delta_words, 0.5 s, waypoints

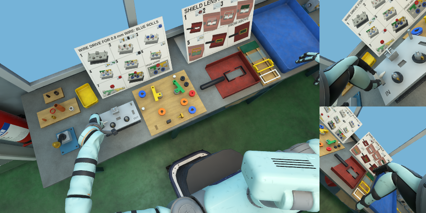R 543 619 333, 0 100 0, -42 0 91, 81, tips 13 -10 103, 18 89 104, 3 89 105. L -270 861 195, 3 100 2, 43 1 -90, 8, tips 13 -25 104, 13 -55 105, 5 -38 52. Base. Camera 966, 0 95 31, 100 0 0

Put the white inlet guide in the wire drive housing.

R right 0 tipaway 0 L left 2 down 4 near 2 cw 3 close 8t501488496i502511497m500500500 B500500500
